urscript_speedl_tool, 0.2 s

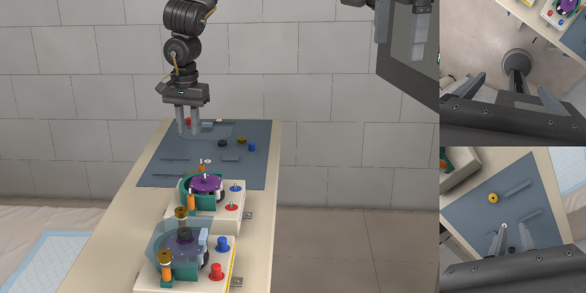R -104 519 1241, -1 100 0, -92 -1 39, 27. L 283 221 853, 0 100 0, -18 0 98, 110. Base. Camera 623, -2 42 91, 100 4 0

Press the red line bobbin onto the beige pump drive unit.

speedl(in_tool([-0.202, 0.101, 0.038, 0.00, 0.00, 0.00]), a=5) # right
rq_move(192) # right
speedl(in_tool([0.000, 0.000, 0.000, 0.00, 0.00, 0.00]), a=5) # left
rq_move(0) # left
set_base([0.000, 0.000, 0.00])
